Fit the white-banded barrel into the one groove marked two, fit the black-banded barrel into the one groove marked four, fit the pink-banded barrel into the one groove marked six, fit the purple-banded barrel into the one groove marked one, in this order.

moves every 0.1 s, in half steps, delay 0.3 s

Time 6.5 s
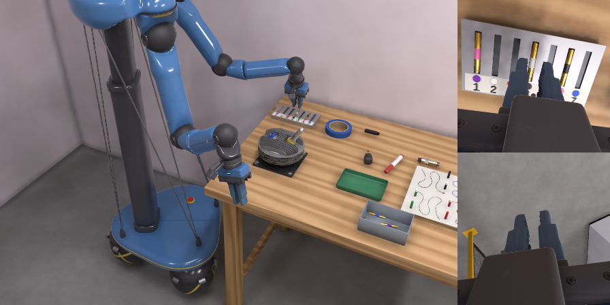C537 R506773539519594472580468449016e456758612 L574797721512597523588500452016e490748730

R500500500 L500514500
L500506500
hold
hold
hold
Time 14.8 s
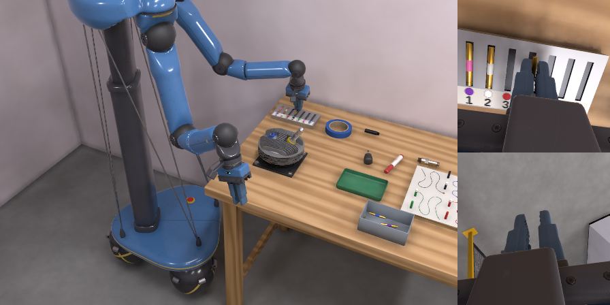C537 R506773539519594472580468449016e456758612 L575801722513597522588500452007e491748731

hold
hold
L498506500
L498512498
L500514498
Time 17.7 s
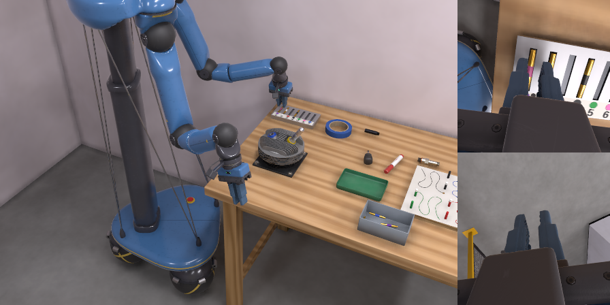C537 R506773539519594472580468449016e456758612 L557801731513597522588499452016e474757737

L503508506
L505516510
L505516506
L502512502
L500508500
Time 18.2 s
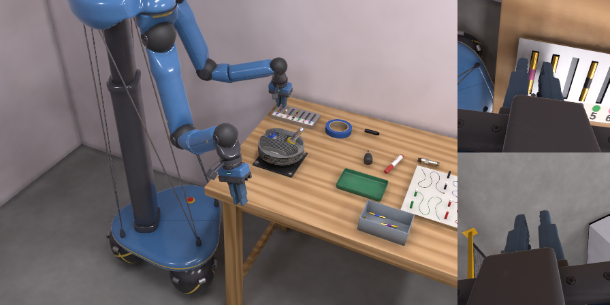C537 R506773539519594472580468449016e456758612 L557803731512597523588500452016e473757737

hold
hold
L498502500500500500484
hold
hold
hold
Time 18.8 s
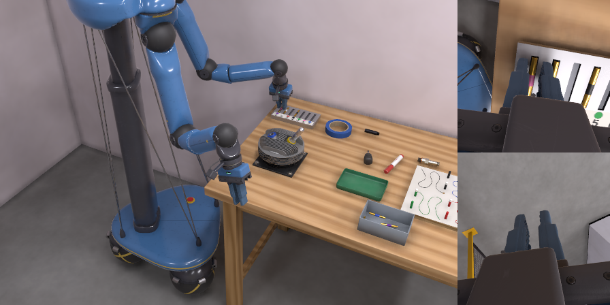C537 R506773539519594472580468449016e456758613 L558805732513597523588500452016e473757737

L500502500
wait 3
L500496500
L502488500
L508476497
L517470490
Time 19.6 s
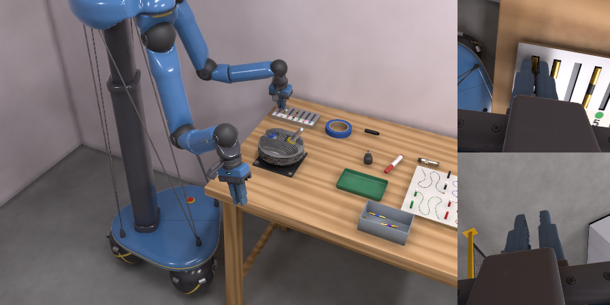C537 R506773539519594472580468449016e456758613 L557805732512597523588500452007e473757737

L542476475
L567488464
L580496457
L582498455
L576500457
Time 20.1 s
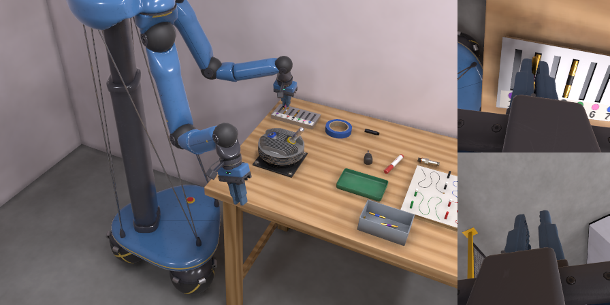C537 R506773539519594472580468449016e456758612 L564799728512597523588500452007e478755735

L566502462
L546510475
L525516487
L508512495
hold
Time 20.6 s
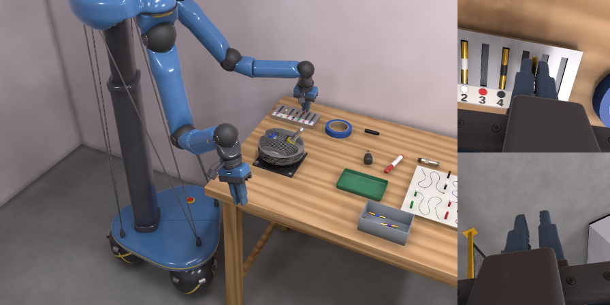C537 R506773539519594472580468449016e456758612 L584800717512597523588501452007e499741728

hold
hold
hold
L500506502
L500512502
L500514500
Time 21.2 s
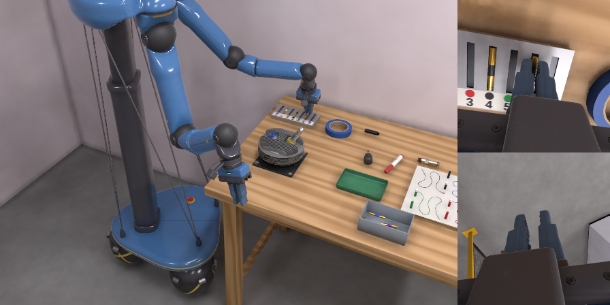C537 R506773539519594472580468449016e456758613 L586802716512597523588500452007e503738726

L500510500
L500504500
hold
hold
L500500500500500500510
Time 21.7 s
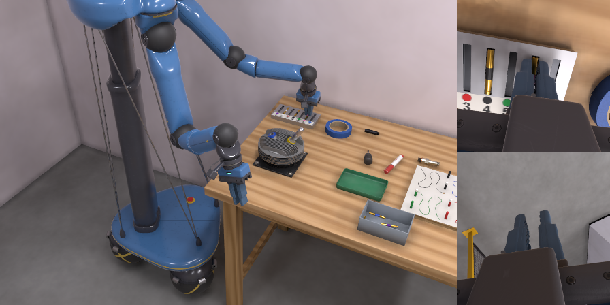C537 R506773539519594472580468449016e456758612 L586805716512597523588500452007e503738726

L500500500500500500509
hold
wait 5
R493498491502510498500 L498494500
R486496479504524496500 L498482500
R474492465507542491500 L500462500
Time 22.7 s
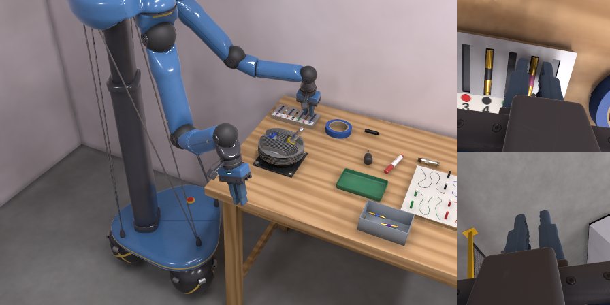C537 R506773539519594472580468449016e456758613 L586805716512597523588500452016e503738726

R465488454511556489500 L498440500
R460488446513566487500 L490418503500500496500
R457486440512570485500 L480402504499500490500
R455486441510570485500 L469398507498500482500
R455486443509570487500 L459400509496500478500
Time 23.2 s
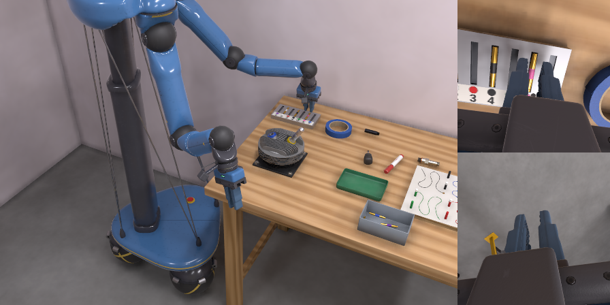C537 R501771532516595472560468427016e457757608 L586797716513597522588500452016e502739727

R457486442509572487500 L451408511495500476500
R457486442509572487500 L451418511495500476500
R457486442507572487500 L463440508496498482500
R457486440506572485500 L476462505497498488500
R459486440504572485500 L488482503499500494500
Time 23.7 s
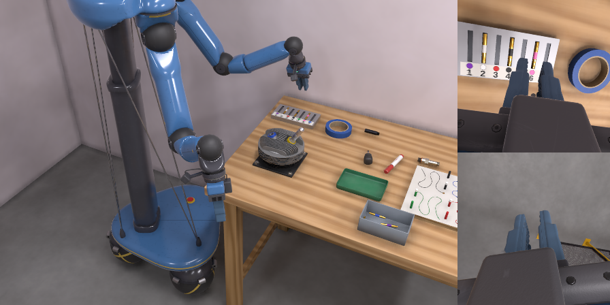C537 R490768516511596473496473404016e457752596 L577770718529594519586483452016e490748729

R459486442505572487500
R457486442505572487500
R457486440503572488500
R457486440501572488500 L500498500
R457486442500572486500
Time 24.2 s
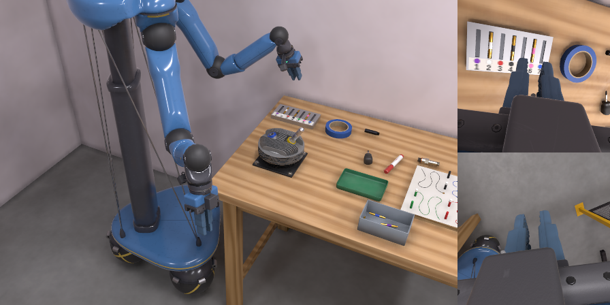C537 R478765499505596474432484428016e455744583 L571761720539591517584473453016e485752731

R458486446498568486500
R462488450499562488500
R472490461499548492500
R481492474500532496500
R491496489498516498500
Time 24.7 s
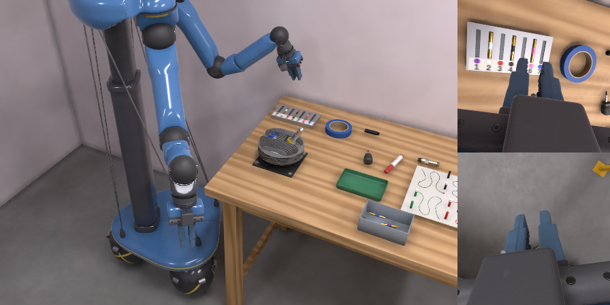C537 R466761483499597474401496487016e453734571 L571761720539591517584473453016e485751731

hold
hold
R500498500500500500500
hold
hold
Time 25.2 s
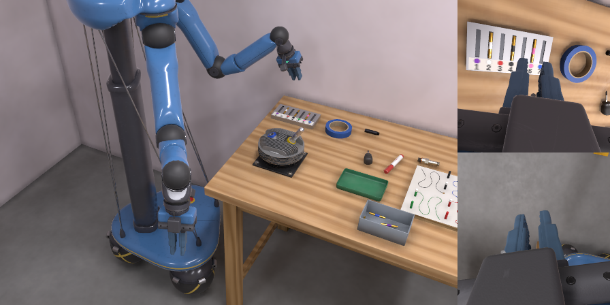C537 R462760477496597474401500513016e452729567 L571761720539591517584473453016e485751731

B499499502
B497497506
B494494510
B492492513
B490490517
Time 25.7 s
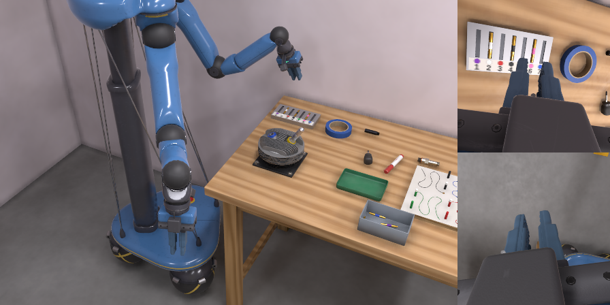C537 R462760477496597474401500513016e452729567 L571761720539591517584473453016e485751731

B488487521
B486485525
B485483528
B483481532
B481479536
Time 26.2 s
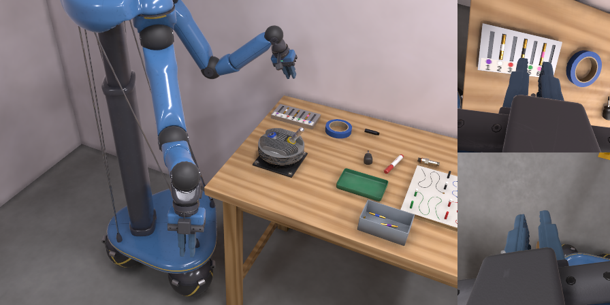C537 R470760475498597474400500508016e454729564 L564761724537591519587473458016e478751729

B479477539
B477475541
B476473544
B475472547
B473471550
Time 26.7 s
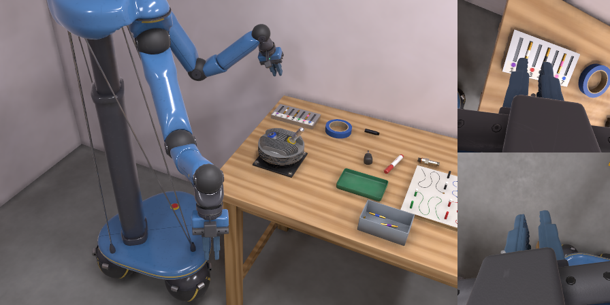C537 R487760472501597474400500495016e460729558 L549761731535591524591473469016e463751725

B472469552
B471467554
B470466555
B469465557
B469464559
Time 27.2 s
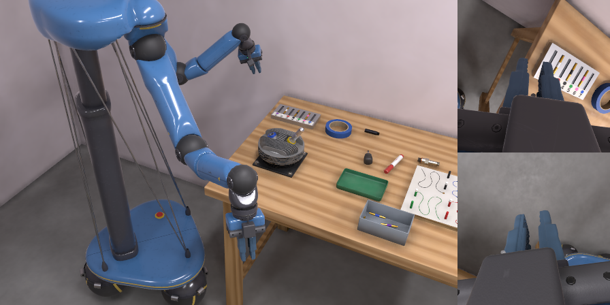C537 R512760472506597475403500477016e470729551 L526761737530591530595473486016e442751716

B469464560
B468464560
B468463561
R500500500 B467463561
B467463561
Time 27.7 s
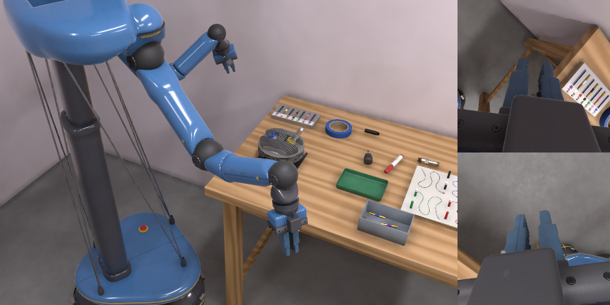C537 R542760477511597477410500456016e483729546 L497760739523591536596473507016e419751700

B467463561
B468463561
B468463560
B469464559
B470465557
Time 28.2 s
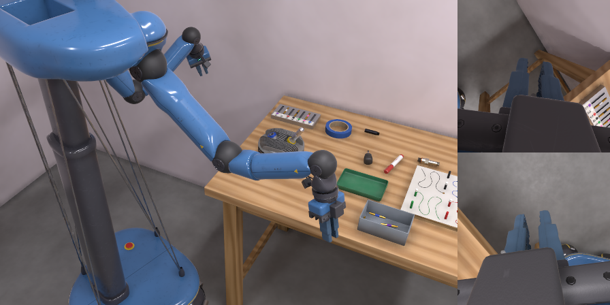C537 R571760490517597480423500436016e498729543 L466760734514591540592473530016e400751679

B470467555
B471467554
B472468553
B473470550
B474472547
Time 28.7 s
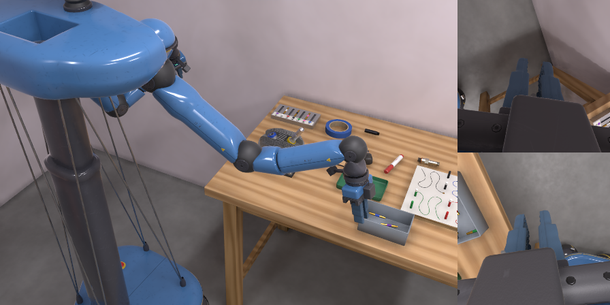C537 R595760508521597484439500421016e512729544 L440760723504591542583473549016e387751654

B476473545
B477475543
B479477539
B480478536
B482480533
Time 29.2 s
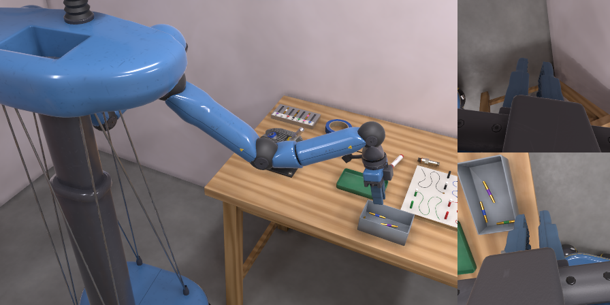C537 R613760527523597488455500411016e524729547 L419760709496591542572473564016e380751632

B484483529
B486485525
B488487522
B490490519
B492492514
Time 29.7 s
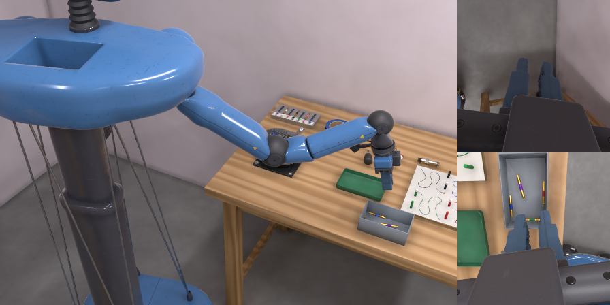C537 R622760543525597491467500405016e532729550 L406760697491591541563473573016e378751615

B494494510
B496496506
hold
hold
hold
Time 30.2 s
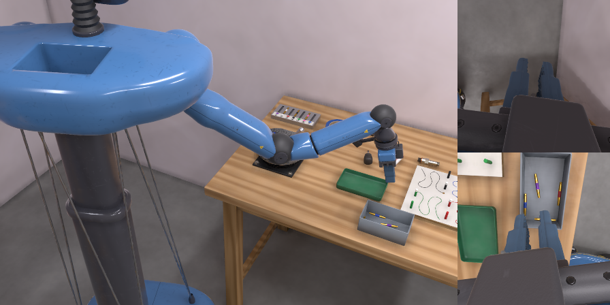C537 R626760551525597493474500404016e536729552 L400760691488591541558473577016e378751607

hold
R500508500e500508500 L500508500e500508500
R500522498e500522500 L500520498e500522500
R500534498e500536500 L500534498e500536500
R500544500e500542500 L500544500e500542498
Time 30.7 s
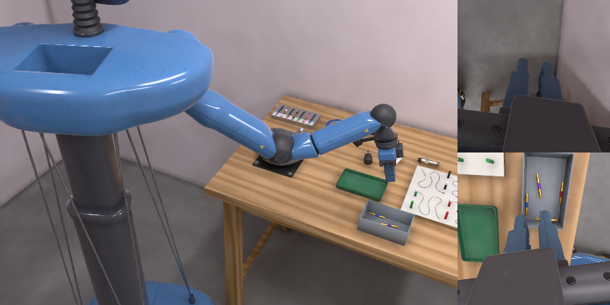C537 R626760551525597493474500403016e536729552 L400761691488591540558473577016e378751607

R500550502e498544500 L500552502e498544496
R500550502e498544500 L500550502e498542496
R500544500e500542500 L500542500e500542498
R498538498e500542500 L500538498e500540500
R498538498e500540500 L500538498e500540500
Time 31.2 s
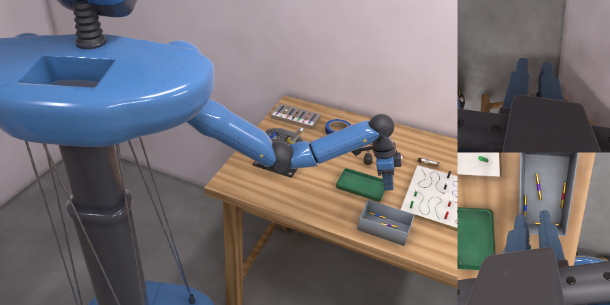C537 R627770551525597493474500403016e536738552 L400771691488591540558473577016e378761606

R500538500e500540500 L500538500e500540500
R500540500e500540500 L500540500e500540500
R500538500e500540500 L500538500e500540500
R500536500e502540500 L498536500e500540502
R500526500e504538500 L498526500e503538506
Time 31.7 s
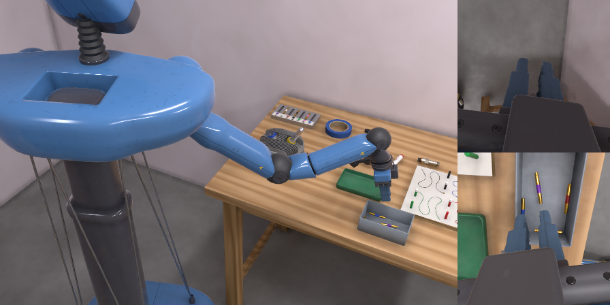C537 R626782551525597493474500403016e536750552 L400782691488591541558473577016e378772606

R500512500e502522500 L500512500e503522506
R500502500 L500502500
hold
hold
hold
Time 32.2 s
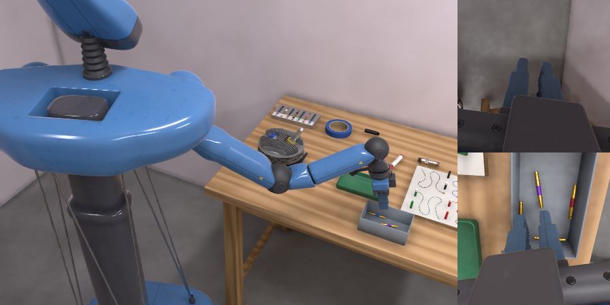C537 R626790551525597493474500403016e536759552 L400790691488591541558473577016e378782607

R511512493
R523526485
R536548478500502500500
R544564475
R532562480
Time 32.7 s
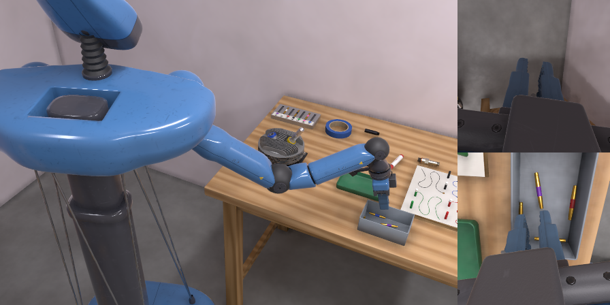C537 R627791551525597493474500403016e537758552 L400790691488591540558473577016e378781607

R515550490
R506532497
R500518500
R500508500
hold
